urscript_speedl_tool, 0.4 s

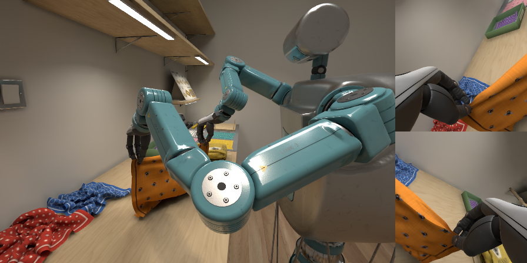R 31 218 761, -8 99 9, -66 -12 74, 0, tips 16 43 122, 21 57 124, 4 58 124. L -181 218 580, -8 99 9, 69 12 -71, 0, tips 16 -41 123, 21 -56 125, 4 -55 124. Base. Camera 1220, 0 22 98, 100 -1 0

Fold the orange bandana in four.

speedl(in_tool([0.001, -0.070, 0.050, 0.11, 0.00, 0.00]), a=5) # right
rq_move(255) # right
set_thumb([0.000, 0.000, 0.000]) # right
set_index([0.000, 0.000, 0.000]) # right
set_middle([0.000, 0.000, 0.000]) # right
speedl(in_tool([-0.003, 0.070, 0.051, -0.11, -0.01, 0.00]), a=5) # left
rq_move(254) # left
set_thumb([0.000, 0.000, 0.000]) # left
set_index([0.000, 0.000, 0.000]) # left
set_middle([0.000, 0.000, 0.000]) # left
set_base([0.000, 0.000, 0.000])
